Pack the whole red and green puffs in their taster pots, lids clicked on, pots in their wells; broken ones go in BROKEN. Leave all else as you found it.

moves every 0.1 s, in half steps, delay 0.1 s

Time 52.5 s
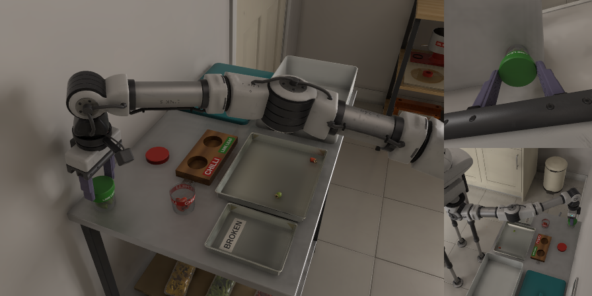C538 R429640390487599506462500407057e524595403

R500518500
R499524502
R499526502
R499528502
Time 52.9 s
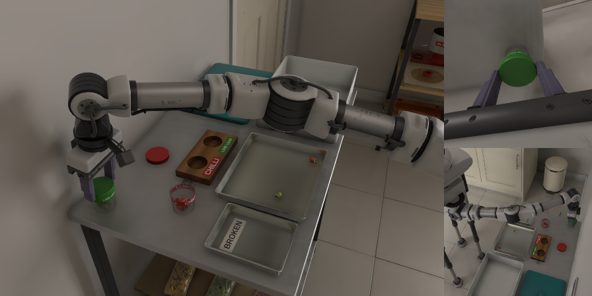C538 R429640390486599506462500407057e525596404

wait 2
R499506502499500497500
R504482505
R524452522501506498500
R550428544500512500500
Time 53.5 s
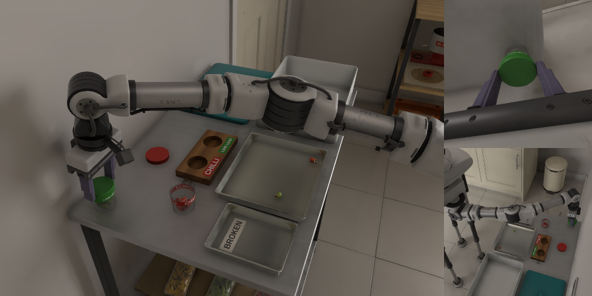C538 R429639391487599505462500407057e526593406

R578444571500516500500
R595472586498518499500
R604492594498520499500e588494634
R606496594498520499500
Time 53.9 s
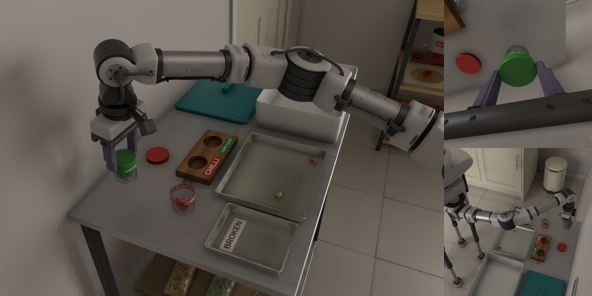C538 R443629403487599507453500412057e536588424

R608500595498520499500
R608502595499522497500
R606502594501522498500
R605500593500520500500
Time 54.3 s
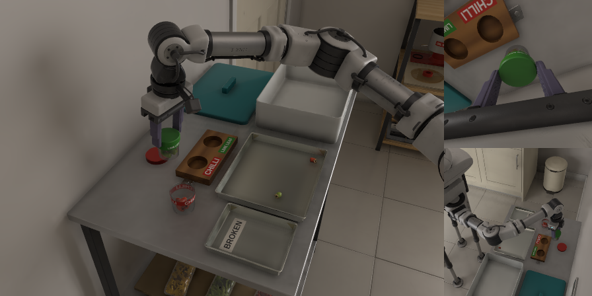C538 R467629424489599509439500421057e561587450

R597500586498516499500
R583502574498514499500
R549508546
R518514516500504500500
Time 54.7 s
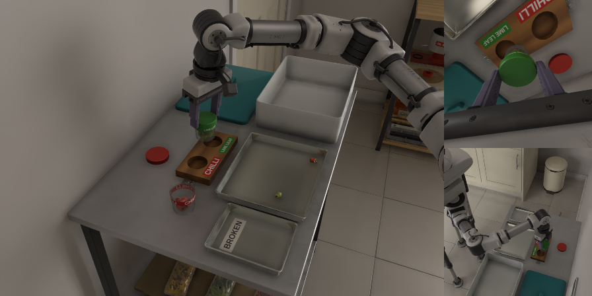C538 R485629441489599510431500428057e578588459

R502512501
hold
hold
hold
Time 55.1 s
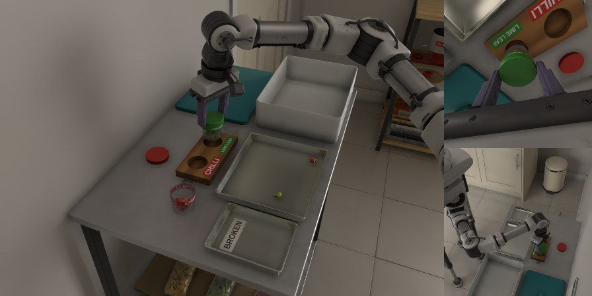C538 R486631441490599510430500428057e578588460

R498510499
R499520497
R501526498
R500524500
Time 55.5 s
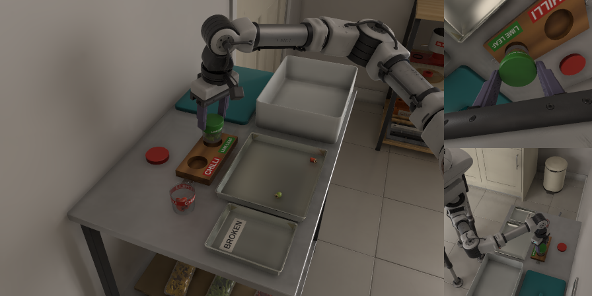C538 R486634441490599510430500428057e578590460

R500524500
R500522500
R500518500
R500512500
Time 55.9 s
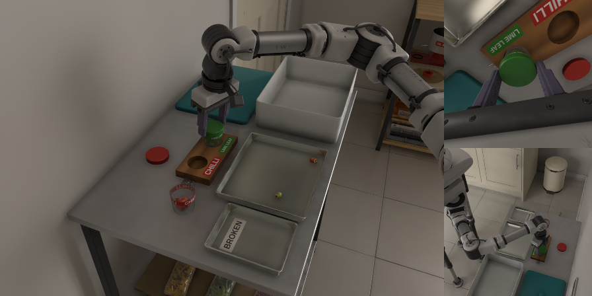C538 R486638441490599510430500428057e579592461

R500506500
hold
hold
R500504500501500498511
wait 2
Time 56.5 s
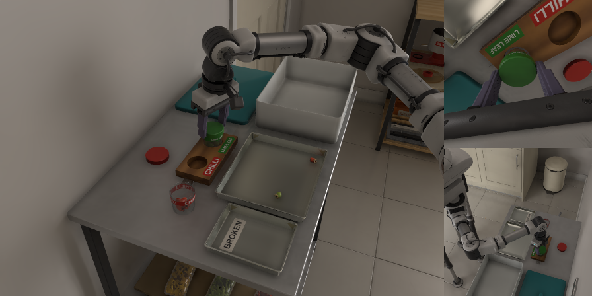C538 R486639441490599510430500428057e578592461

hold
hold
hold
R500488500
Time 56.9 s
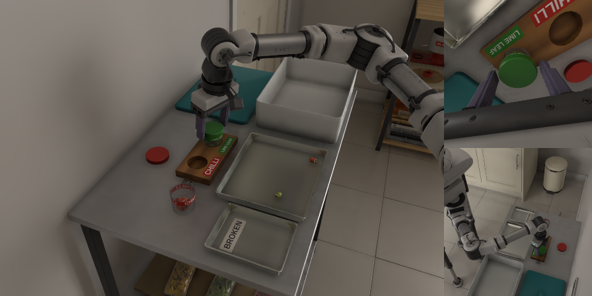C538 R486639441490599510430501428068e578592461

R499468502
R474462493497500498500
R426476479493500496500
R384498466491500492500
